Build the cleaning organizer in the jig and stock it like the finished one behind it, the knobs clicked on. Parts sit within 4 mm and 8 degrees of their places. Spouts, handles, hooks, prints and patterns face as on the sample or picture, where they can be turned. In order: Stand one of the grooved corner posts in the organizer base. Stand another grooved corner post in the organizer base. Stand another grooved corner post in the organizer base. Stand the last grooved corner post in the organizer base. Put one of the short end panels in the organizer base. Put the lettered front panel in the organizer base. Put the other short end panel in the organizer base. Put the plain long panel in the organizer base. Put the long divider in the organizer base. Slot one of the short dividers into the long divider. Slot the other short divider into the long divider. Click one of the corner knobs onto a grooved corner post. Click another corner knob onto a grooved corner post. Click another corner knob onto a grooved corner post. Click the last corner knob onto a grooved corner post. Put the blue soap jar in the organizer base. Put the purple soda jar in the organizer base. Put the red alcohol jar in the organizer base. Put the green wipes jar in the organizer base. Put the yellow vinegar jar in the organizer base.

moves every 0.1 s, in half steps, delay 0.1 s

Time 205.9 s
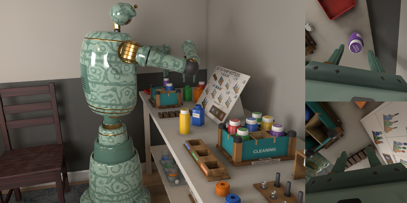C516 R555585671500600501598500480052e545550604 L521599802499600501532500595065e450538779

L496536497498500498500
L496542499
L496536499
L496522499
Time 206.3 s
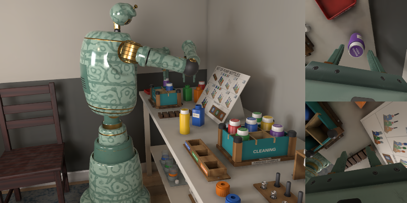C516 R555585671500600501598500480052e545550604 L521605801499600500532500595065e450541779

hold
L496502499
L496502499500500500472
hold
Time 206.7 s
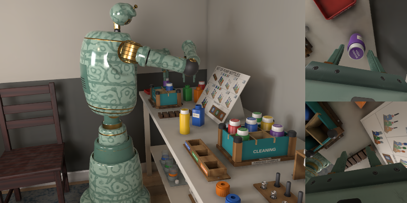C516 R555585671501600501598500480052e545550604 L521607801499600500532500595065e450542778

hold
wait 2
L496502499500500500493
L496502499500500500504
hold
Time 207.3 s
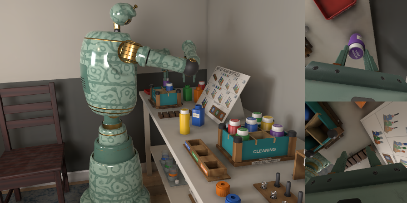C516 R555585671500600501598500480052e545550604 L521607801499600500532500595041e451542778

hold
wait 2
L496478499
L494452497500498498500
L493418481500492498500
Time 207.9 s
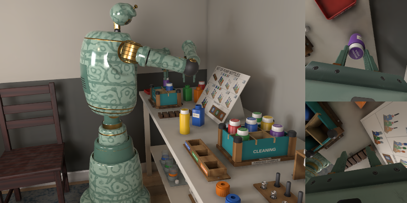C516 R555585671500600501598500480052e545550604 L522604801499600500532500595041e451542778

L490398458500484500500
L489404426500472500500e506444501
L485428397498462500500e508448499
R496500501 L481450378498454500500
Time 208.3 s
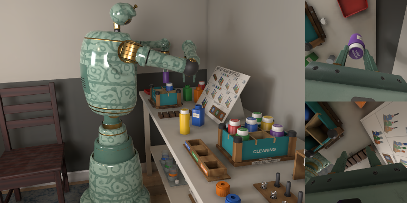C516 R555585671500600501598500480052e545550604 L520585790500600501517499599041e445532782

L480466372498452502500
L483472368498450502500
L481472366498450500500
L481472368498450500500
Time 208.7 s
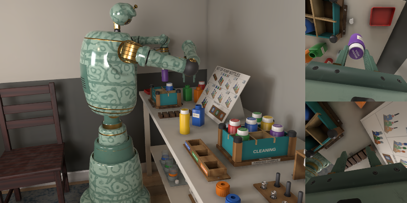C516 R555585671500600501598500480052e545550604 L518578766500600501487499599041e443524782

L481470368498450500500
L481470366498450502500
L481472366498450502500
L481472368500450500500
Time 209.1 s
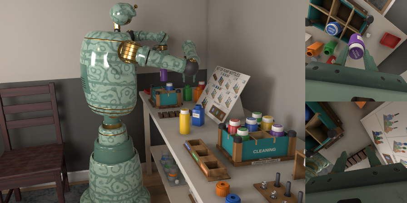C516 R555585671500600501598500480052e545550604 L515571735500600501448499586041e450514778

L481472368500450500500
L481476366498448500500
L481486370498450500500
L483520392500460500500
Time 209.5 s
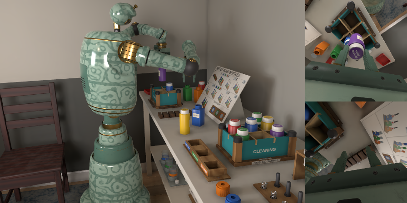C516 R555585671500600501598500480052e545550604 L513566707500600501421499561041e462501766

L487552421500472500500
L490560458498484500500
L494548483498492500500
L494528497
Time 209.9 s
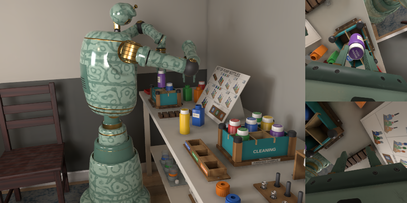C516 R555585671500600501598500480052e545550604 L512573693499600501411499546041e472498754

hold
hold
hold
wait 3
L497502504
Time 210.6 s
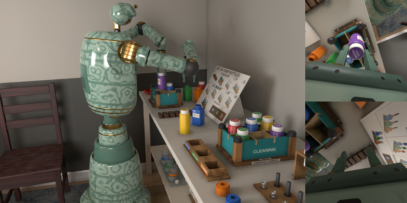C516 R555585671500600501598500480052e545550604 L511577692499600501411499545041e473500754

hold
hold
hold
L496516501500494498500e520518485
L495534503500490498500e524530485
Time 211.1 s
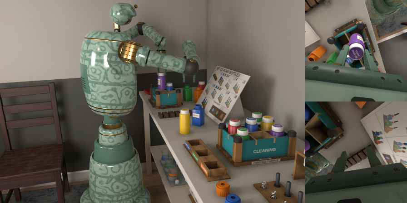C516 R555585671500600501598500480052e545550604 L512577693499600501411499545041e473500754

L493554503500492498500
L496568501
L496572501
L496572501
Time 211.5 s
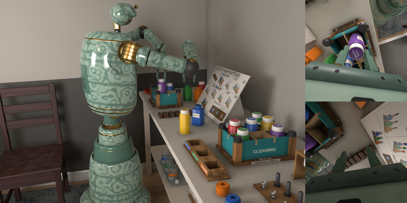C516 R555585671500600501598500480052e545550604 L512589693500600501409500541041e476507754

L496560501
L496546501
L496534501
L496522501
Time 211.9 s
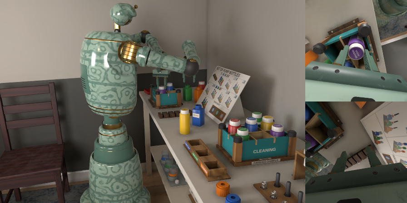C516 R555585671500600501598500480052e545550604 L511601693500600501409500541041e479515753

L496510501
hold
hold
L495504503498500500511
hold
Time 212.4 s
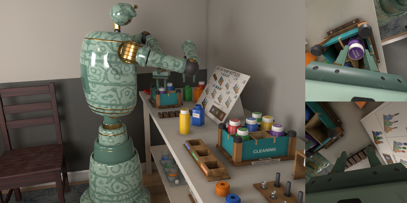C516 R555585671500600501598500480052e545550604 L511603693500600501409500541041e480517753

L496502501500500500500
hold
R493500493 L496490501
R489500476 L495468503
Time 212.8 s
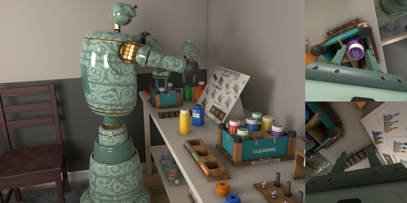C516 R555585671500600501598500480052e545550604 L511603693500600501409500541052e480517753

R483498453 L505448507498514500500
R476498428 L522436515495540503500
R472500417 L539446526493564507500
R473500419 L548474531491582509500
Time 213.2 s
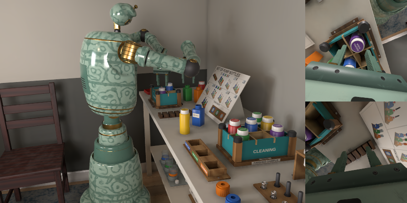C516 R553585664501600501598499480052e544550593 L513595693500600499412500548052e477512755

R477500434498500502500 L553498536490594511500
R483500453 L555508540492598513500
R488498474 L553510540494596513512
L553508540498596514500
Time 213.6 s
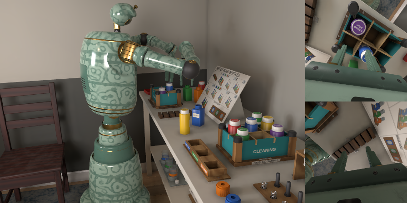C516 R548586647500600501598500480052e542549579 L525590701489599496464500593052e478521756

L553508542502596514500
R496500501 L554508544504598515500
L554508544506598513500
L554506544509598509500
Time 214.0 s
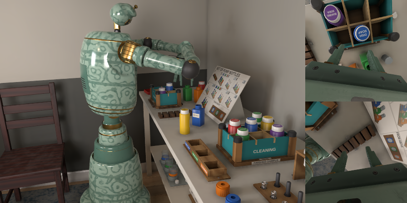C516 R548585646500600500598500480052e541549577 L536591709478597504524501597064e485528746

L554506546513598508500
L556506547515598506500
L556506545516598504500
L558506543518596501500
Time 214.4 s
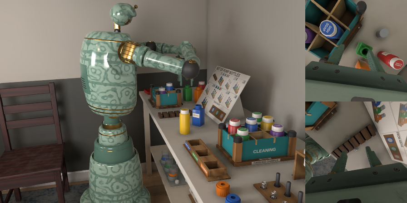C516 R548585645500600500598500480052e541549577 L551592720481594528586502550064e490534733

L560504543519596497500e511510449
L565502542517598494500e509504469
L569500538517598492500e500506484
L569502536516598488500e497512504
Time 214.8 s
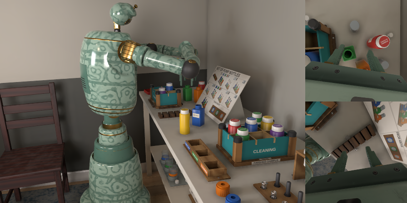C516 R548585645500600500598500480052e541549577 L565593729506590543598502483064e490536731

L568500532514596486500e494510511
L562500529512590486500e495512509
L550498519508574487500
L532498513506554489500
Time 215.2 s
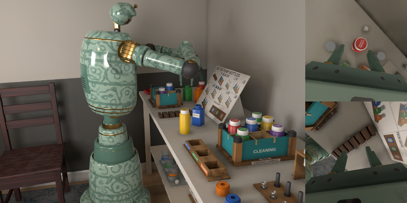C516 R548585645500600500598500480052e541549577 L581594736539585536566502425064e487538740

L517498507503532490500
L504498503501514494500
hold
hold
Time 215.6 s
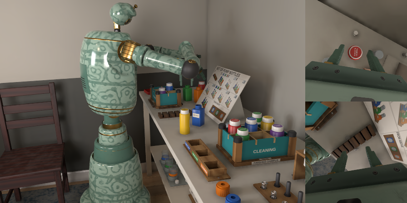C516 R548585645500600500598500480052e541549577 L586594738551582526544502410064e485539744

hold
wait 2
R495498505 L492498497
hold
hold
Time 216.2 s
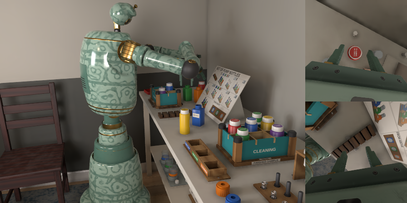C516 R548585646500600500598500480052e541549577 L587594738551582526544501410064e485539744

hold
L490516501
L490534501500502498500
L492540501
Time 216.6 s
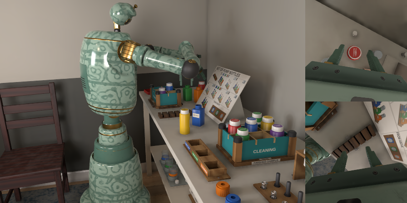C516 R548585646500600500598500480052e541549578 L587595738551582526544501410064e485540744

L492534501
L490518499
L488506500
hold
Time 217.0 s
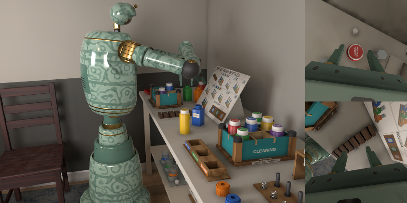C516 R548585646500600500598500480052e541549578 L587602738552581526543501410064e485544742

hold
L492500501500500500473
hold
hold
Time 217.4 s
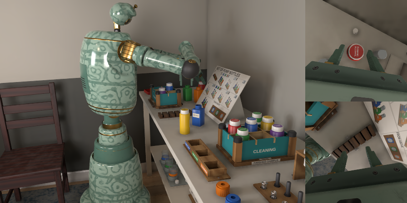C516 R548585646500600500598500480052e541549578 L587602738552581526543501410049e485544742

hold
hold
L490498499500500500493
L490498499500500500504
hold
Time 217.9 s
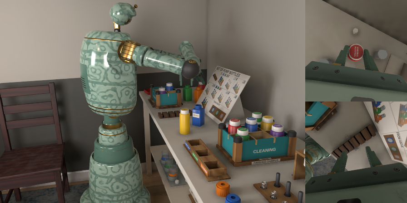C516 R548585646500600500598500480052e541549578 L587602738552581526543502410041e485544742

L490498501
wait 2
L490476501
L490448501
L492410501
L486384500500496498500e517442482
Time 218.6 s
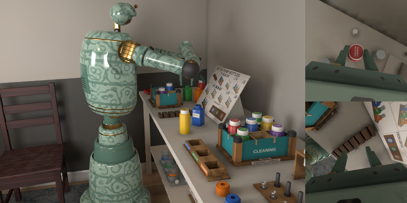C516 R548585646500600500598500480052e541549578 L587597738552582526543501410041e485541744

L466376499500486498500e511432492
L439386501500470500500e503434496
L403420500498450500500e498446502
L373456498498436500500e498452502
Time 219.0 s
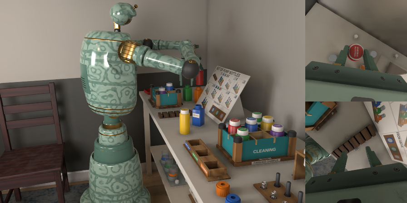C516 R548585646500600500598500480052e541549578 L581573737549581532553501415041e483528750

L357484495500428500500e499454496
L351498497500424502500e505448482
L349500494500422502500e506438473
Re494510489 L353500495502424502500e505428462
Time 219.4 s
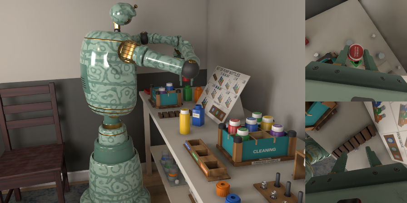C516 R548585646500600500598500480052e541549578 L553568736529581550587500450041e477516756

L366502493502430502500
L388506494502442500500
L424516497500460500500
L456526500500478502500
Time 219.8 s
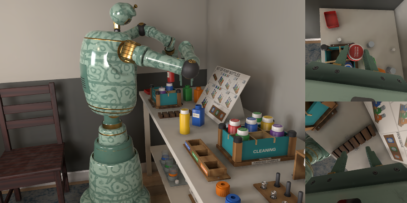C516 R548585646500600500598500480052e541549578 L526568733502581559600500496041e474500753

L482520501500490502500
L492508501
hold
hold
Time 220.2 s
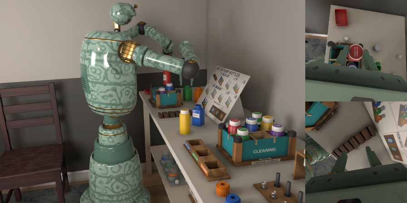C516 R548585646500600500598500480052e541549578 L521571733495581558600501507041e474500753

hold
hold
L495502503
hold
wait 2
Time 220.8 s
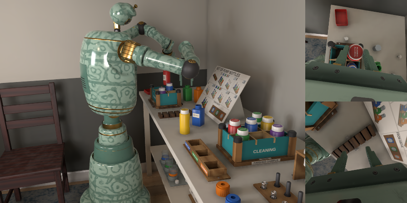C516 R548585646500600500598500480052e541549578 L521571733496581558600501506041e474500753

L495518503500506498500
L495536505500510498500
L495556505
L497568504
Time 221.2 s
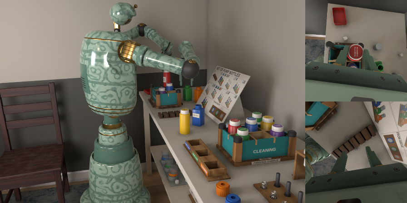C516 R548585646500600500598500480052e541549578 L521576734499581558600500502041e474502754

R498500502 L498574500
L496572501
L496562501
L496548501
